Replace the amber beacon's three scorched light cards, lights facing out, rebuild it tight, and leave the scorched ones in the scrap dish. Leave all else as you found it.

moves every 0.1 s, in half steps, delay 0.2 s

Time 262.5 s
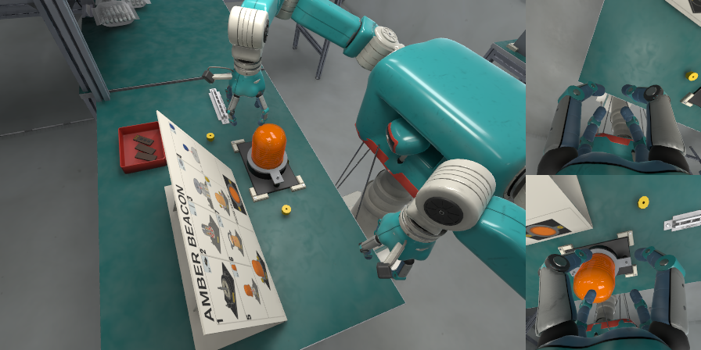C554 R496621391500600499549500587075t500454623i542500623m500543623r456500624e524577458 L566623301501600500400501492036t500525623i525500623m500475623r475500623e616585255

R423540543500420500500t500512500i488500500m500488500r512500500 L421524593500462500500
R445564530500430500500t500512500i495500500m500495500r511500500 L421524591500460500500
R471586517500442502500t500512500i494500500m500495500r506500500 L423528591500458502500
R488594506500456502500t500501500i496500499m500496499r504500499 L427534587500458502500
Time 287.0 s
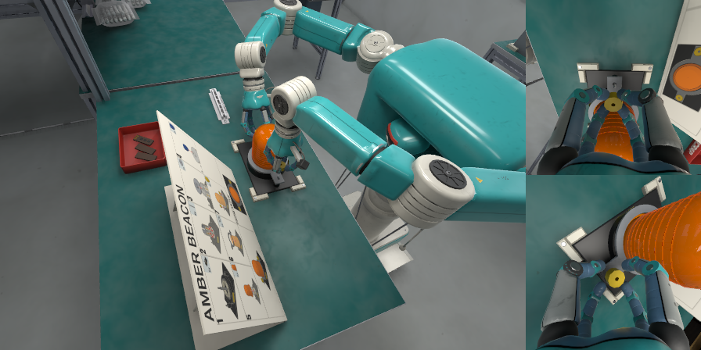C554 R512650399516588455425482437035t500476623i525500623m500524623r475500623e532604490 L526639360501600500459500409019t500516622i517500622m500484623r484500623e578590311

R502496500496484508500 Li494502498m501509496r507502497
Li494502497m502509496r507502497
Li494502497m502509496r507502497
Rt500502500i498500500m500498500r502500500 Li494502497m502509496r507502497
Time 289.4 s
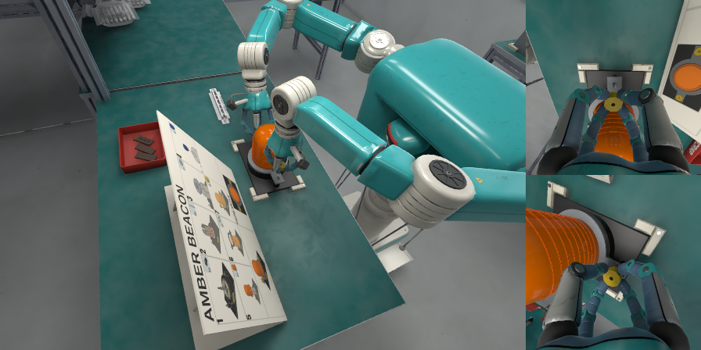C554 R512650399512592463531532590023t500481622i518500622m500518623r483500622e531596487 L527638360501600500459500409019t500516622i517500622m500484623r484500623e578589311

R502498502515606457500t500505498i497499499m500497499r504499498e502484498 Li494502497m502509496r507502497
R502496502515606457500i497499499m500497499r506499497 Li494502498m502509496r507502497
R502496502515604459500i498498500r506498497 Li494502498m502509496r507502497
R502498502517606457500i498498500r507498497 Li494502498m502509496r507502497
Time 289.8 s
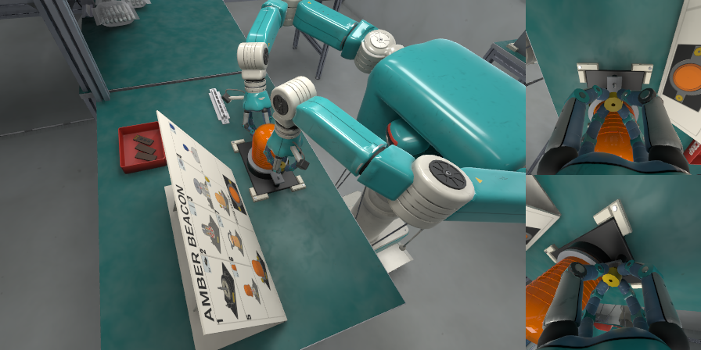C554 R512650399513592463591504541020t500483622i517500622m500516622r481500623e531593487 L527638360501600500459500409019t500516622i517500622m500484623r484500623e578590311

R502498502515606457500i498498500r507498497 Li494502497m502509496r507502497
R502498500515606457500t500503499i498498499r507498497 Li494502497m502509496r507502497
R502498502515606457500i497498499r507498497 Li494502497m502509496r507502497
R502498502515606457500i497499499m499496498r507499497e500488494 Li494502497m502509496r507502497
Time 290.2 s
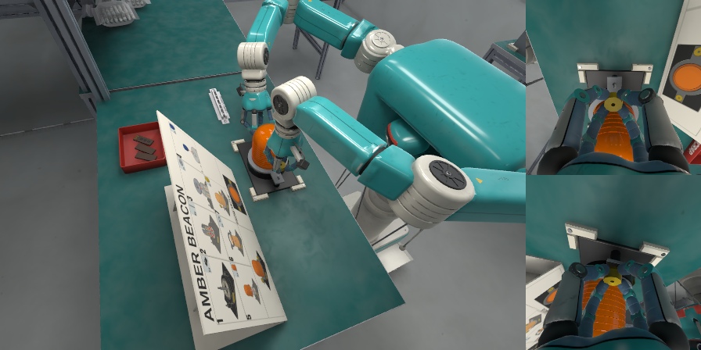C554 R512650399512592463590474465020t500484621i517500622m500517623r482500623e531592486 L527638360501600500459500409019t500516622i517500622m500484623r484500623e578589310

R502498502515606457500i498499499m499495498r507499497 Li494502498m502509496r507502497
R502498500515604457500 Li494502498m502509496r507502497
R502500500513590464500t500501500i499499500m499494498r505499498 Li494502498m502509496r507502497
R502500500511572472500i498499499m499493497r505499498 Li494502497m502509496r507502497
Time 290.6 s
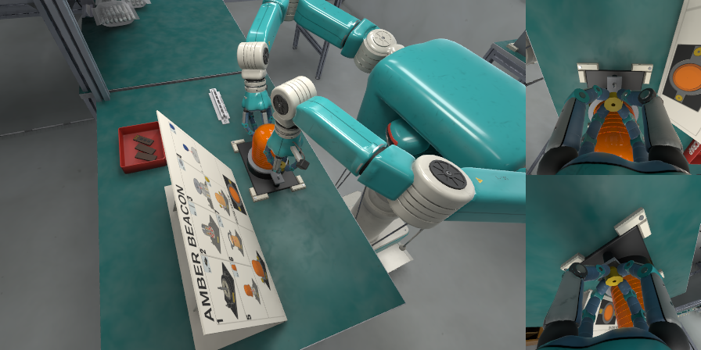C554 R512649399513592463528461412021t500484621i517500622m500519623r483500622e531589486 L527638360501600500459500409019t500516622i517500622m500484623r484500623e578589310

R502498500505544482500i498499499m499493497r504499499 Li494502497m502509496r507502497
Ri497499499m499493497r504499499 Li494502497m502509496r507502497
Rt500502499i497499499m499493497r504499499 Li494502498m502509496r507502497
R502500500500500500500 Li494502498m502509496r507502497
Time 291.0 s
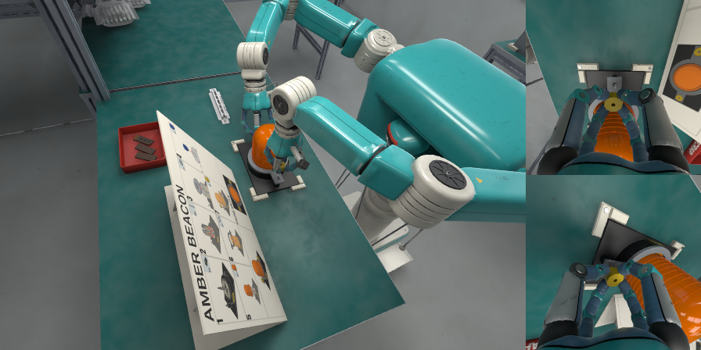C554 R512649399513592463491464407021t500484621i517500622m500519623r484500621e531589486 L526638360501600500459500409019t500516622i517500622m500484623r484500623e578589311

Li494502498m502509496r507502497
Ri498499499m499494497r503499499 Li494502497m502509496r507502497
R502498502496496500500t500501500i499500500m500497499r501500500 Li494502497m502509496r507502497
R502498502494492500500t500499500i501500500m500501500r499500500 Li494502497m502509496r507502497
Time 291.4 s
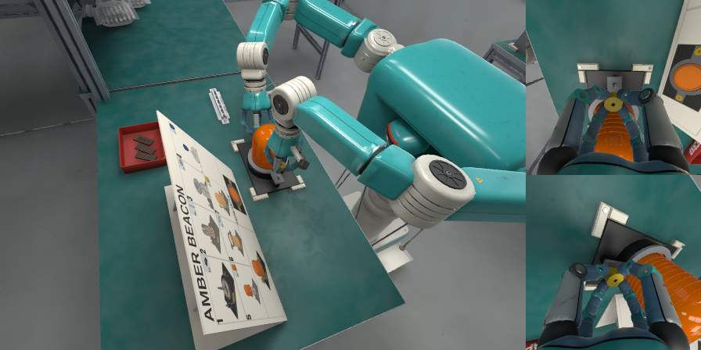C554 R512650399513592463491464407021t500484621i517500622m500519623r484500621e531589486 L527638360501600500459500409019t500516622i517500622m500484623r484500623e578589311

R502500502492488502500t500498500i502500500m500502500r498500500 Li494502497m502509496r507502497
R502500500490484504500t500496500i503500500m500503500r497500500 Li494502498m502509496r507502497
R502498500486474510500t500496500i504500500m500503500r496500500 Li494502498m502509496r507502497
R500496502485460517500 Li494502498m502509496r507502497
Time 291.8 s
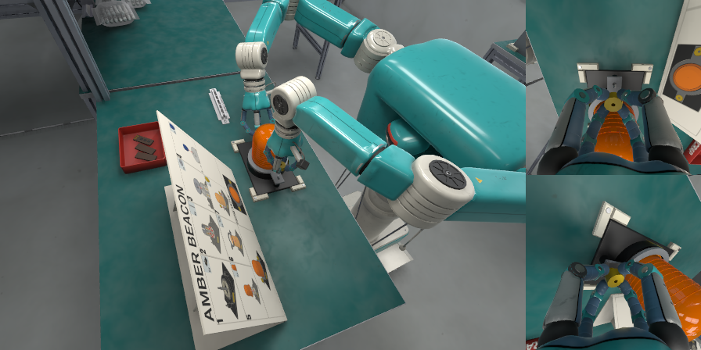C554 R512650399515590460499459409026t500482621i519500623m500521623r481500622e532590487 L527638360501600500459500409019t500516622i517500622m500484623r484500623e578589311

R500498502485440527500t500497501i504500500m500503500e502502504 Li494502497m502509496r507502497
R500498500483422539500t500497501r497500501 Li494502497m502509496r507502497
R502496500484410545500t500497501i503500500 Li494502497m502509496r507502497
R502496502484406547500t500498501 Li494502497m502509496r507502497
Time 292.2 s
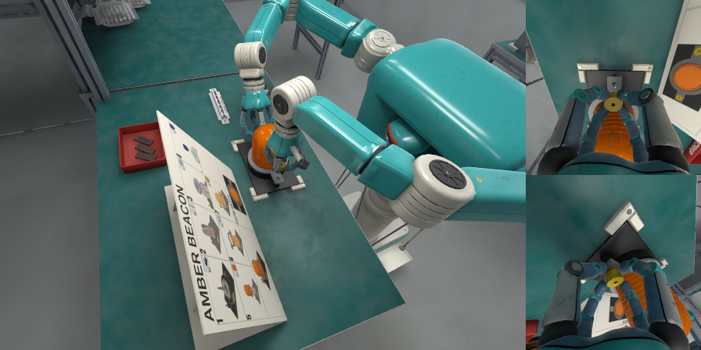C554 R512650399515588456544454423033t500478622i523500623m500524623r478500622e533591488 L526638360500600500459500409019t500516622i517500622m500484623r484500623e578589311

R500496500484404549500t500498501r498500501 Li494502498m502509496r507502497
R502498500484404549500 Li494502498m502509496r507502497
R502498500484404547500 Li494502498m502509496r507502497
R502498500482404547500 Li494502497m502509496r507502497
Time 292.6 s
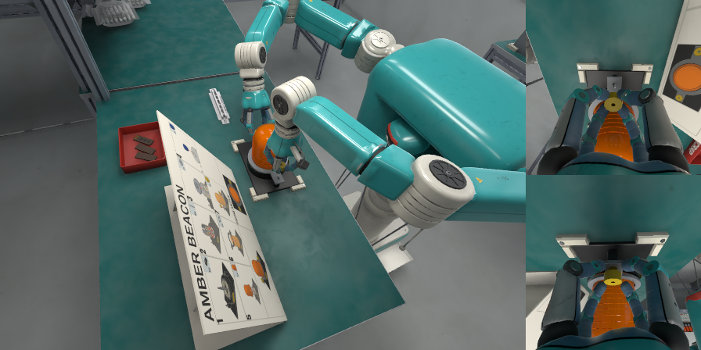C554 R512650399515589456594473479036t500476623i525500623m500525624r476500623e532594489 L526638360501600500459500409019t500516622i517500622m500484623r484500623e578589310

R502498500482406549500 Li494502497m502509496r507502497
R502496502482404549500e502504504 Li494502497m502509496r507502497
R502496502484404547500 Li494502497m502509496r507502497
R500496500484404549500 Li494502498m502509496r507502497
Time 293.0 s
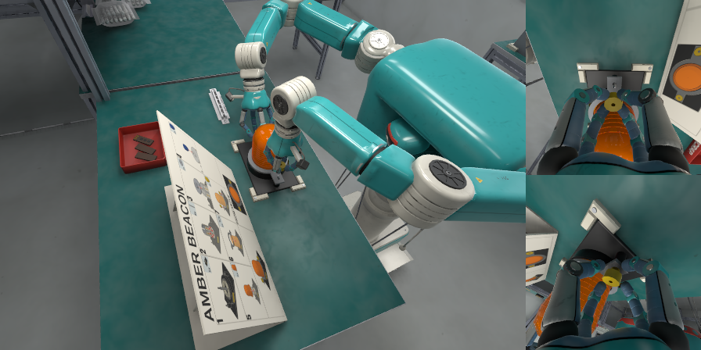C554 R512650399515588455587509548036t500475623i525500623m500525624r476500623e532596489 L527638360501600500459500409019t500516622i517500622m500484623r484500623e578589311

R500498500484404549500 Li494502498m502509496r507502497
R502498500482406547500 Li494502498m502509496r507502497
R502498502482406547500 Li494502497m502509496r507502497
R502498502484404549500 Li494502497m502509496r507502497
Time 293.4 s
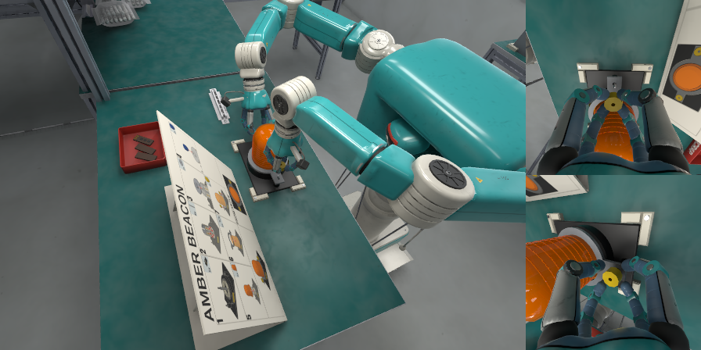C554 R512650399515588455528539587036t500475623i525500623m500525624r476500623e532598490 L527638360501600500459500409019t500516622i517500622m500484623r484500623e578589311

R502496500484404549500e498508498 Li494502497m502509496r507502497
R502496500484404547500 Li494502497m502509496r507502497
R500496502484406547500 Li494502498m502509496r507502497
R500498500482404547500 Li494502498m502509496r507502497
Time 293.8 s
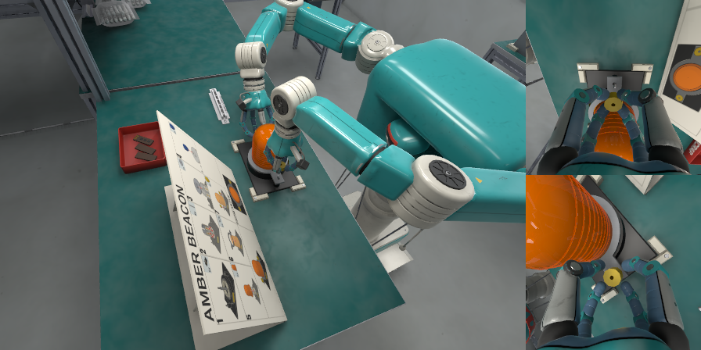C554 R512650399515588456452546575036t500475623i525500623m500525624r476500623e532600490 L527639360501600500459500409019t500516622i517500622m500484623r484500623e578590310

R502498500482404549500e500508500 Li494502498m502509496r507502497
R502498500484404549500 Li494502497m502509496r507502497
R502496500484404549500 Li494502497m502509496r507502497
R502498502484404547500 Li494502497m502509496r507502497
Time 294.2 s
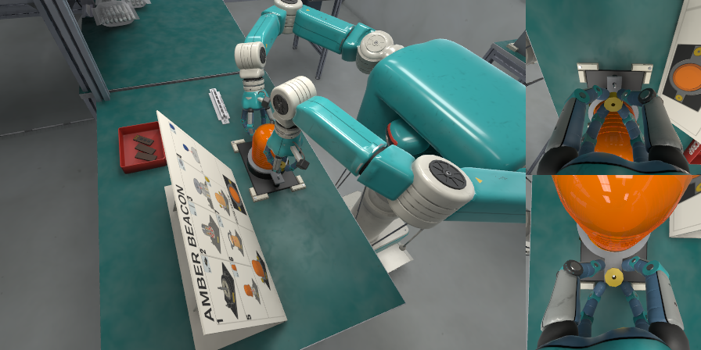C554 R512650399515588455405525516036t500475623i525500623m500525624r476500623e532603490 L526638360500600500459500409019t500516622i517500622m500484623r484500623e578589311

R500496502484404547500 Li494502497m502509496r507502497
R502498500484406547500 Li494502498m502509496r507502497
R502498500485416543500e500506500 Li494502498m502509496r507502497
R502498500487432534500 Li494502498m502509496r507502497
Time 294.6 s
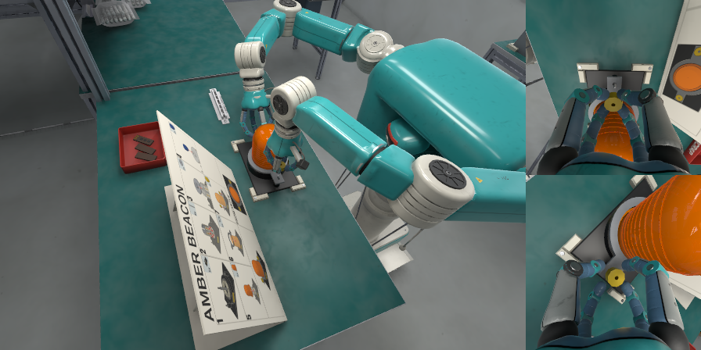C554 R512650399516588456415489448036t500475623i525500623m500525624r476500623e532606490 L527638360501600500459500409019t500516622i517500622m500484623r484500623e578589311

R500496500493460520500 Li494502497m502509496r507502497
R500498500498484508500 Li494502497m502509496r507502497
Li494502497m502509496r507502497
R502496502500500500500 Li494502498m502509496r507502497
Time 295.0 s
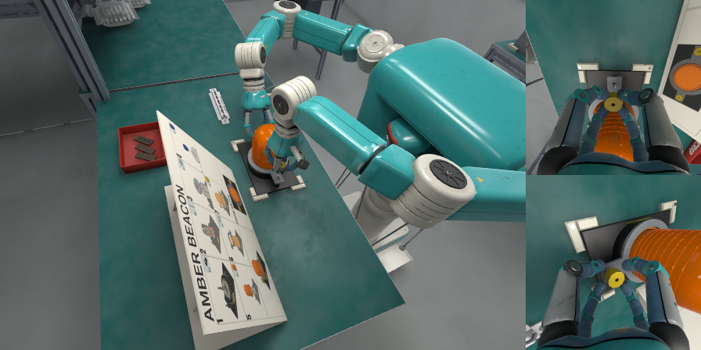C554 R512650399516588456439473425036t500475623i525500623m500525624r476500623e532606489 L526638360501600500459500409019t500516622i517500622m500484623r484500623e578589311

Rt500502500i499500501m500497500r503500500 Li494502498m502509496r507502497
R502496500502504498500t500505500i496500501m500494500r505500500 Li494502498m502509496r507502497
R502496500506510498500i496500500r505500500 Li494502497m502509496r507502497
R502496500510518496500t500505500i494500500m500495500r502500500 Li494502497m502509496r507502497
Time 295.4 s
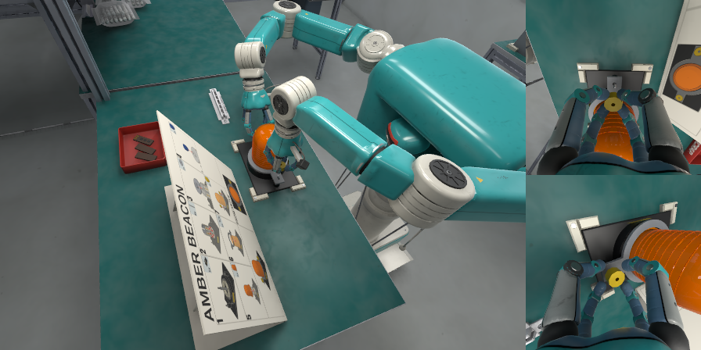C554 R512650399516589456439474425032t500477623i524500623m500523624r477500623e531606489 L526638360501600500459500409019t500516622i517500622m500484623r484500623e578589311

R504498500512524492500t500501499i496500498m500496498r504500498 Li494502497m502509496r507502497
R502498498514536486500t500505498i492500497m500492497r509500497 Li494502497m502509496r507502497
R502498500515550481500i493500497 Li494502498m502509496r507502497
R502498502515572473500m500493497 Li494502498m502509496r507502497
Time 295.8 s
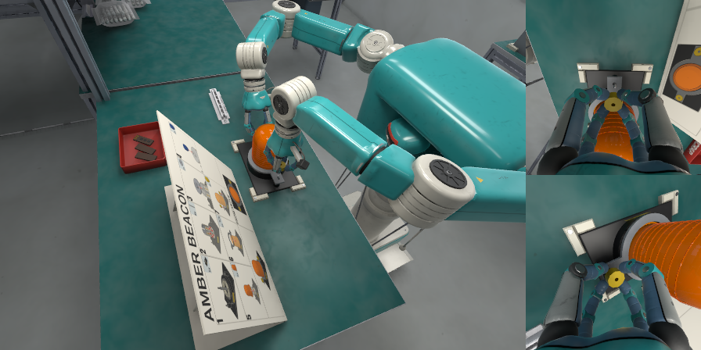C554 R512650399514591461424485436023t500482622i519500622m500518623r482500622e530605487 L527638360501600500459500409019t500516622i517500622m500484623r484500623e578589311

R502496502515594463500t500501500m500495498r504500499 Li494502498m502509496r507502497
R500498502515604459500m500494498r505500498e502484504 Li494502497m502509496r507502497
R502498502515604457500t500502499i493500497 Li494502497m502509496r507502497
R502498502515604457500 Li494502497m502509496r507502497
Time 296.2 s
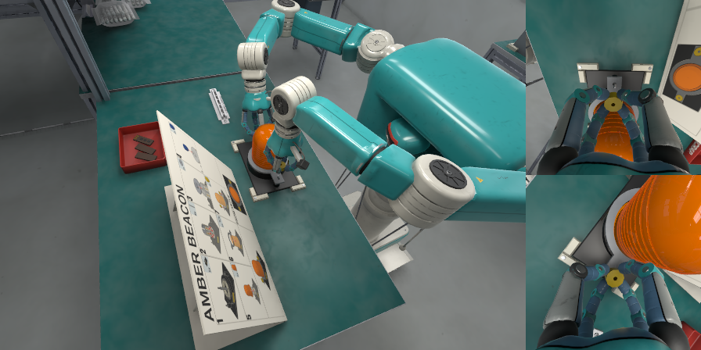C554 R512650399513592463401511494020t500483622i519500623m500516622r483500622e530603487 L526638360501600500459500409019t500516622i517500622m500484623r484500623e578589311

R502498502515606457500m500496499 Li494502497m502509496r507502497
R502498502515606457500i494500498 Li494502498m502509496r507502497
R502498502515606457500t500504498i495500498m500497499r504500498 Li494502498m502509496r507502497
R502498500515606457500t500505498 Li494502498m502509496r507502497
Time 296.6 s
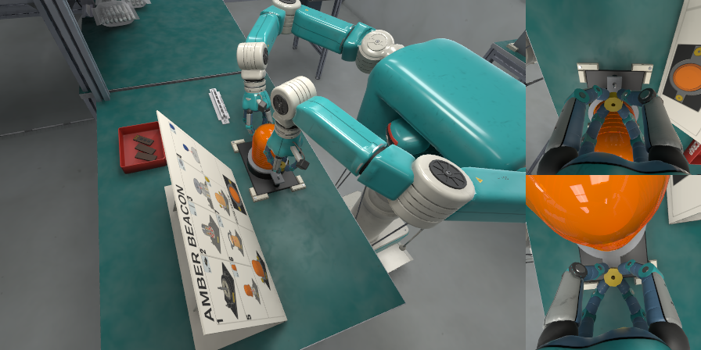C554 R512650399513592463433536565021t500482623i518500622m500516622r484500622e530601487 L527638360501600500459500409019t500516622i517500622m500484623r484500623e578589311

R502498500515606459500t500504498i497499499m500499500r502499499e500486498 Li494502497m502509496r507502497
R502498500515606459500i499499500m500500501r501499500 Li494502497m502509496r507502497
R502498500515606457500i499499500r502499499 Li494502497m502509496r507502497
R502498500515606457500i499499500m500499500r502499499 Li494502497m502509496r507502497
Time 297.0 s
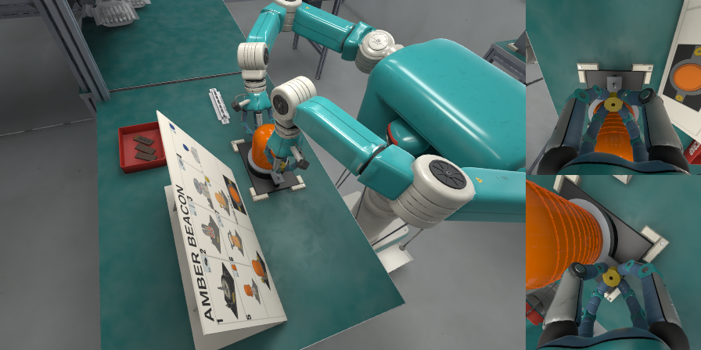C554 R512650399512592463510536593022t500481623i517500622m500516622r483500622e530599487 L527639360501600500459500409019t500516622i517500622m500484623r484500623e578590311

R500498502515606457500i499499500m500498499r503499498 Li494502498m502509496r507502497
R502498502515606459500i499499500r503499499e502486500 Li494502498m502509496r507502497
R502498502515606459500i499499500r504499498 Li494502498m502509496r507502497
R502498502515606457500i498499500r505499498 Li494502497m502509496r507502497
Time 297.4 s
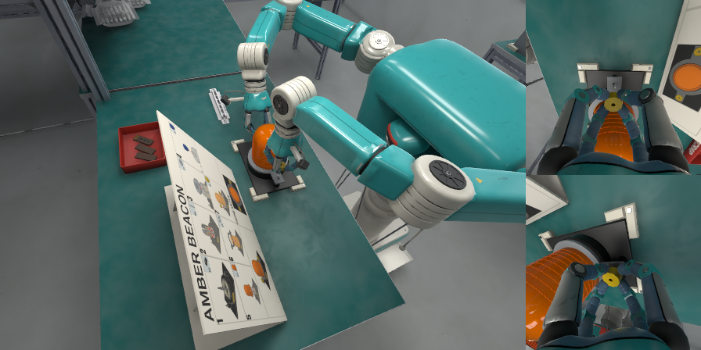C554 R512650399512592463580512558021t500482622i517500622m500517623r482500623e530597487 L526638360501600500459500409019t500516622i517500622m500484623r484500623e578589311

R500498502515606457500i498499499r506499497 Li494502497m502509496r507502497
R500498502515606457500t500503499i497498499r507498497 Li494502497m502509496r507502497
R502498502515606457500t500503499i497498499m500497499r508498497e502486498 Li494502497m502509496r507502497
R502498502515604459500t500503499i497498499m500496498r508499497 Li494502498m502509496r507502497
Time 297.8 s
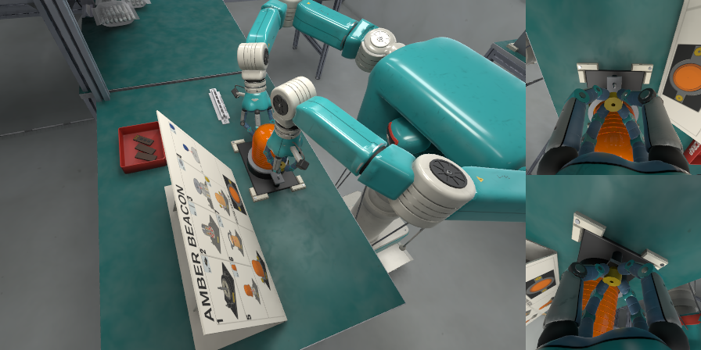C554 R512650399513592463597480484021t500483622i517500622m500517623r482500623e531595487 L526638360501600500459500409019t500516622i517500622m500484623r484500623e578589311

R502498502515606457500i497499499m500495498r508499497 Li494502498m502509496r507502497
R502498502515604457500i497499499r507499497 Li494502498m502509496r507502497
R502498502515604457500i498499499m499493497r507499497 Li494502497m502509496r507502497
R502498500513590464500 Li494502497m502509496r507502497
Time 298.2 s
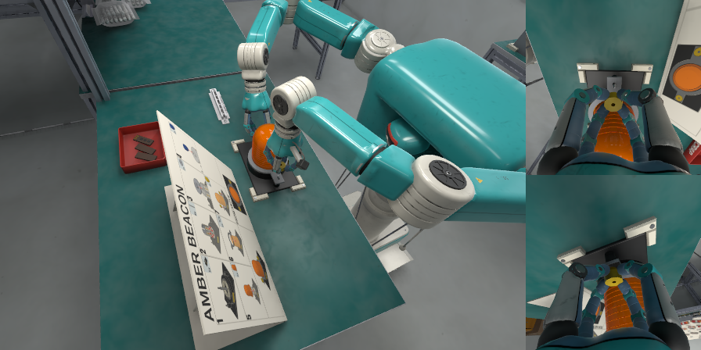C554 R512650399513592463548462421021t500484621i516500622m500519624r483500622e531592486 L527638360501600500459500409019t500516622i517500622m500484623r484500623e578589311

R502498500511572472500 Li494502497m502509496r507502497
R502498500505544482500 Li494502497m502509496r507502497
R502498502502518492500m499492496r505499498 Li494502498m502509496r507502497
Li494502498m502509496r507502497
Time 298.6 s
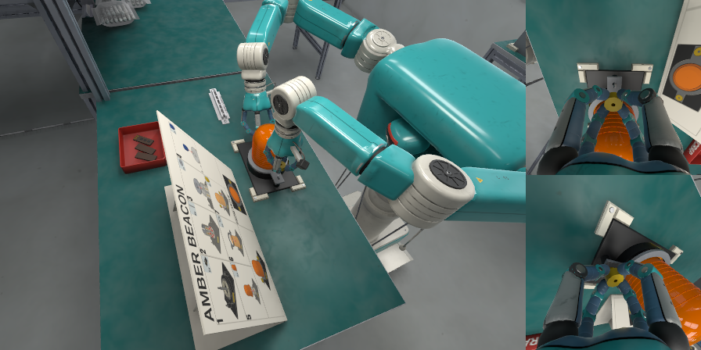C554 R512650399513592463494464407021t500484621i517500622m500518623r484500621e531591486 L527638360501600500459500409019t500516622i517500622m500484623r484500623e578589311

Li494502498m502509496r507502497
Rt500501500m499494497r503499499 Li494502497m502509496r507502497
R502498502496496500500i499500500m500497499r501500500 Li494502497m502509496r507502497
R502498502494492502500t500499500i501500500m500501500r499500500 Li494502497m502509496r507502497
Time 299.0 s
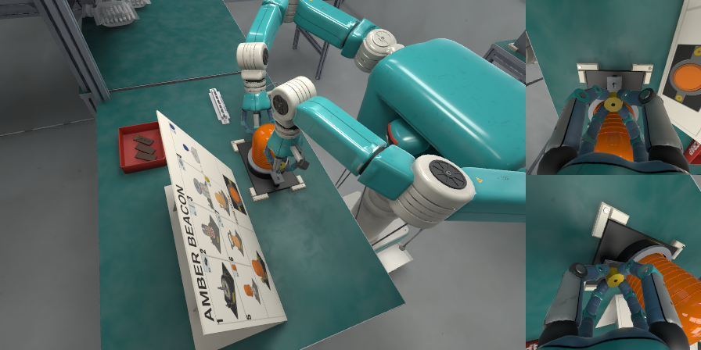C554 R512650399513592463491464407021t500484622i517500622m500519623r484500621e531591486 L526638360501600500459500409019t500516622i517500622m500484623r484500623e578589311

R502498502492488502500t500498500i502500500m500502500r498500500 Li494502497m502509496r507502497
R502498500490484504500t500496500i503500500m500503500r497500500 Li494502498m502509496r507502497
R502498500486474508500t500496500i505500500m500503500r496500500 Li494502498m502509496r507502497
R502498502485460517500i504500500r497500500 Li494502498m502509496r507502497
